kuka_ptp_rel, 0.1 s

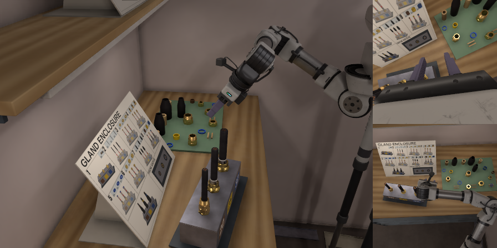R joints 30 114 -75 114 -98 96 94, 709 205 236, 58 -8 -81, -15 -99 -1, 46. Torso joints 626. Base. Camera 563 1127 708, 22 -84 -49, -97 -24 -1

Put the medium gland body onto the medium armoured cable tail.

PTP_REL {A1 2.93, A2 -1.67, A3 -0.46, A4 0.91, A5 -1.17, A6 -1.91, A7 -2.79}
